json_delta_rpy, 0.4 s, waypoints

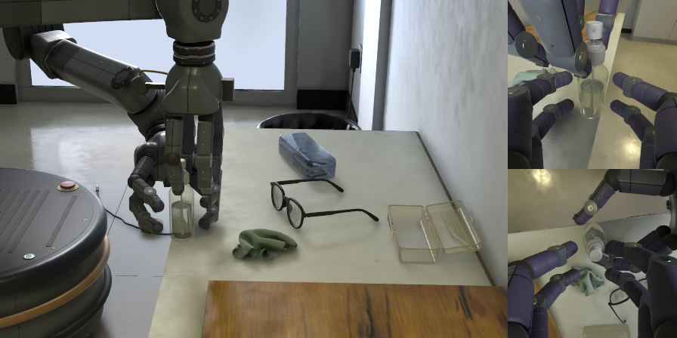R 520 -387 105, 0 0 -100, 10 100 0, 38, tips 22 -29 176, 22 29 176, -22 28 176, -22 -29 176. L 494 -377 42, 24 -92 -29, -97 -25 1, 54, tips 22 36 176, 22 -37 176, -22 -37 176, -22 37 176. Camera 618 -1554 585, -1 93 -37, 100 2 1

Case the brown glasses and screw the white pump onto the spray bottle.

{"right": {"position": {"x": -0.4, "y": 2.7, "z": 0.7}, "rotation": {"roll": 0.0, "pitch": 0.0, "yaw": 2.0}, "grip": 0.19, "thumb": {"thumb_x": 0.0, "thumb_y": 8.0, "thumb_z": 0.0}, "index": {"index_x": 0.0, "index_y": -8.0, "index_z": 0.0}, "middle": {"middle_x": 0.0, "middle_y": -6.5, "middle_z": 0.0}, "ring": {"ring_x": 0.0, "ring_y": 7.0, "ring_z": 0.0}}, "left": {"position": {"x": 0.1, "y": 0.0, "z": 0.0}, "grip": 0.30, "thumb": {"thumb_x": 0.0, "thumb_y": -8.0, "thumb_z": 0.0}, "index": {"index_x": 0.0, "index_y": 7.0, "index_z": 0.0}, "middle": {"middle_x": 0.0, "middle_y": 7.0, "middle_z": 0.0}, "ring": {"ring_x": 0.0, "ring_y": -7.5, "ring_z": 0.0}}}
